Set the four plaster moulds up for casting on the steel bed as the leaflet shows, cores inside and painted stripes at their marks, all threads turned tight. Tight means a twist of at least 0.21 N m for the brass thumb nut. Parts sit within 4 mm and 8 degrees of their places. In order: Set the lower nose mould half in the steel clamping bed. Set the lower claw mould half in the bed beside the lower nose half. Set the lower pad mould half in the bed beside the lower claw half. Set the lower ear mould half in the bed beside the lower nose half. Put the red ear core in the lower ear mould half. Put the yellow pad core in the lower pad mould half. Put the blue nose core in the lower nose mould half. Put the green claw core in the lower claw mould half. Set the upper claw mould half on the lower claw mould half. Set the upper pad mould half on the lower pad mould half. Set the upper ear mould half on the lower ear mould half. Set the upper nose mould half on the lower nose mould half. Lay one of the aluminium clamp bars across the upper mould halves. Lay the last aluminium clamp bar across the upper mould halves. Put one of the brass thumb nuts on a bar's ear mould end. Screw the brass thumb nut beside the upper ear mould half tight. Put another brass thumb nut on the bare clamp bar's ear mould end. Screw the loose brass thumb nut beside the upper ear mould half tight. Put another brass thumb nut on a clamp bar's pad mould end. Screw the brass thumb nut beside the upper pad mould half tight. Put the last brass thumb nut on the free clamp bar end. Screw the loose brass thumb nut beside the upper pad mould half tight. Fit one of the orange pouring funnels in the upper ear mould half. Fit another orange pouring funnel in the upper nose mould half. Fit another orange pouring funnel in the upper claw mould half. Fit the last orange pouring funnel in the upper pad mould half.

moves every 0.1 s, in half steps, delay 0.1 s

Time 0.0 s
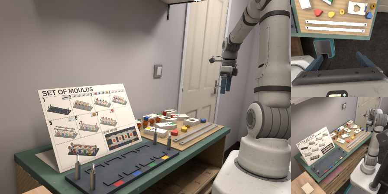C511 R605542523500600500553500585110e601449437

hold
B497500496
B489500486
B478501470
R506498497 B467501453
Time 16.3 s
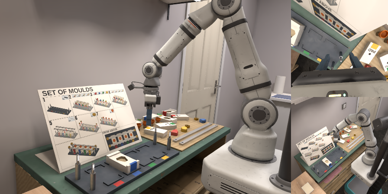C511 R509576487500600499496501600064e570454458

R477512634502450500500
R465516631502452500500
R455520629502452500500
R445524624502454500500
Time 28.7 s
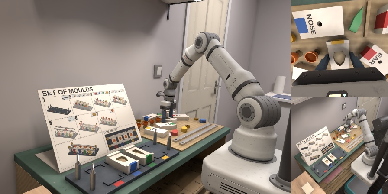C511 R541601578500600500563501578067e572484513

R500498500500500500500
hold
R500500500
hold
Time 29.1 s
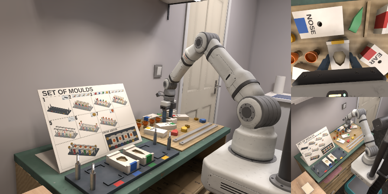C511 R541601578500600500562500578058e571484513

R500496500500500500493
R500478500500500500504
R498456496500496500500
R494434475500480500500
R486420451500462500500
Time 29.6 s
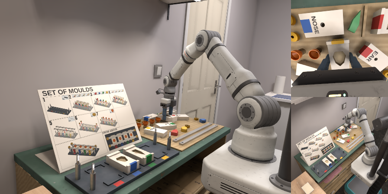C511 R541595577500600500560500580058e572482511

R477420422500440500500
R468428401500422500500
R461438392500414500500
R457446394498414500500
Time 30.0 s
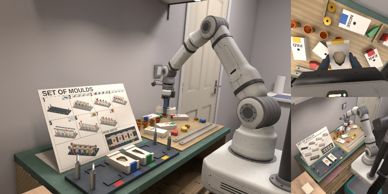C511 R535579560500600501518499598058e573469497

R453454394498414500500
R453460394498414500500
R453466394500412500500
R453470394500412500500
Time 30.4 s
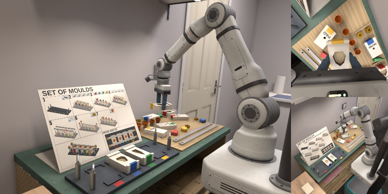C511 R526570538500600500457500590058e574460481

R455476394500414500500
R457480392498414500500
R461484390498414500500
R465490391500414500500
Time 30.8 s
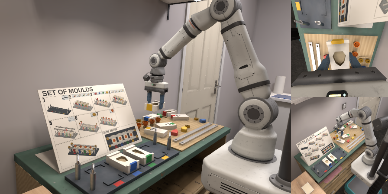C511 R516566516500600500412500547058e574455468

R471498389500412500500
R479506388498412500500
R488518387498414500500
R494532385498414500500
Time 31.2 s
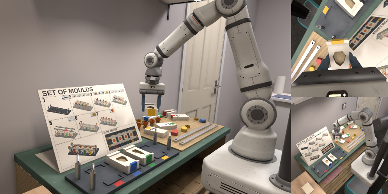C511 R511566493501600500401501486058e575452458

R504552386498418500500
R511570393498424500500
R515590415500440500500
R513598439500458502500
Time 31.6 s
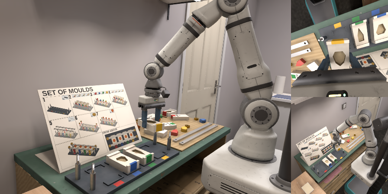C511 R512578470501600500425501434058e573452452

R509588467498476502500
R505568484498488500500
R504540494
R502520498
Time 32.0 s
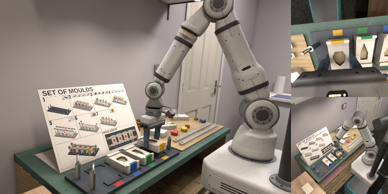C511 R513595464500600500436500423058e561457452

hold
hold
hold
hold
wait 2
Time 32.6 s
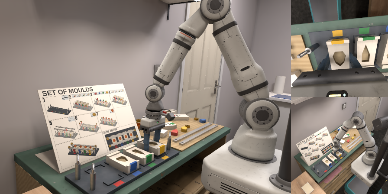C511 R513596464500600500436500423058e559458452

hold
R500502500
R500504500
R500508500
R502508500
R502510500
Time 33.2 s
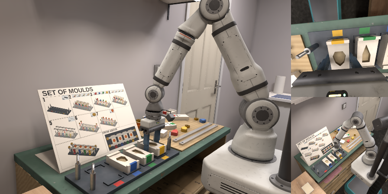C511 R513597464500600500436500423058e558459453

R500510500
hold
hold
hold
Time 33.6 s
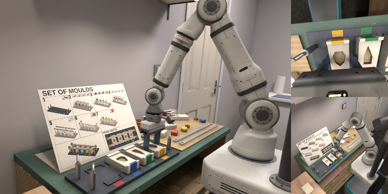C511 R513599464500600500436500423058e556460453

R500500500502500500510
hold
hold
hold
R500490500
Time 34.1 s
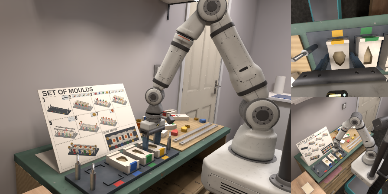C511 R513599464500600501436501423068e556460453

R500470500
R500448500
R502434500
R510430519500506500500
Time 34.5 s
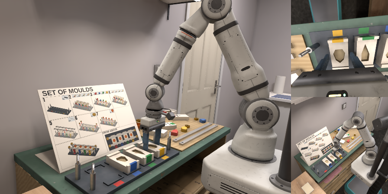C511 R513594464500600501436501423068e561457452

R523428554500516502500
R539436588500526502500
R547454608500532500500
R548472617500534500500
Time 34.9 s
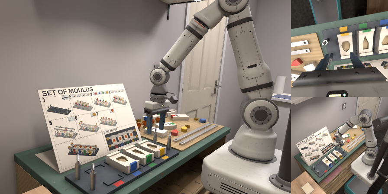C511 R518579474499600501428500430068e576451452

R548484622502536500500
R547490626502538502500
R545494628502538500500
R541498630502536500500
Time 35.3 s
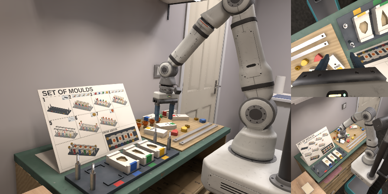C511 R528575498498600501413499451068e582450459

R539502630502536500500
R537506630502538502500
R535508631502538502500
R531510633502536502500
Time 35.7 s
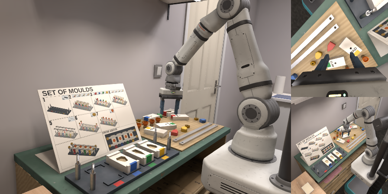C511 R537574525497600501403498476068e581453471

R529512633502536502500
R525514633502538502500
R523516634500538502500
R519518634500538502500
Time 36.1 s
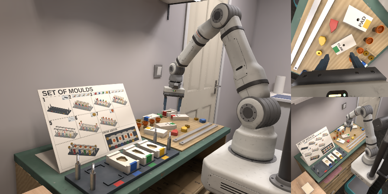C511 R543576552496600503400496502068e580460487

R517520634502538502500
R513522634502536502500
R511524633500536502500
R509526633500536502500
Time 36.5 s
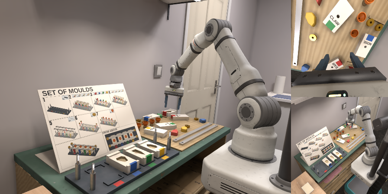C511 R547579580495600503404494528068e579473505

R505528633502536502500
R503530627502534502500
R500534618500532502500
R498536598500526502500
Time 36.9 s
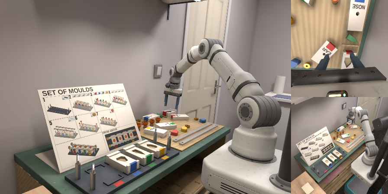C511 R549584607495600504415493552068e578493522

R496534570502520502500
R498526542502512502500
R498518520
R499510508502502500500
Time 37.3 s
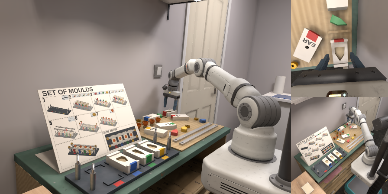C511 R549591623494600504423493564068e578515533

R498504500
hold
hold
hold
